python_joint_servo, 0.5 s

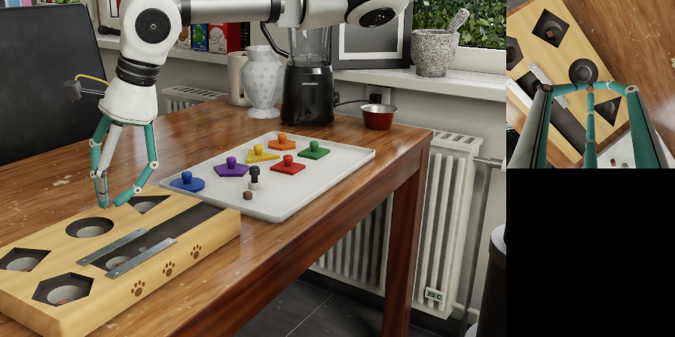R joints 57 13 -70 72 -133 73 -63, 611 87 82, 28 14 -95, 46 -89 1, 14, tips 0 -12 199, 10 6 199, -14 8 199. Torso joints 463. Base. Camera -46 581 430, 56 -75 -35, -80 -60 0
arm.servo_j([0.991, 0.225, -1.228, 1.257, -2.325, 1.281, -1.095])
arm.gripper.move(0.014)
arm.move_thumb(0.000, -0.012, 0.199)
arm.move_index(0.010, 0.006, 0.199)
arm.move_middle(-0.014, 0.008, 0.199)
torso.move(0.463)
base.move(0.000, 0.000, 0.000)

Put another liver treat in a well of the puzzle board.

arm.servo_j([0.969, 0.122, -1.242, 1.078, -2.345, 1.180, -1.143])
arm.gripper.move(0.001)
arm.move_thumb(-0.001, -0.007, 0.198)
arm.move_index(0.002, 0.003, 0.196)
arm.move_middle(-0.002, 0.003, 0.195)
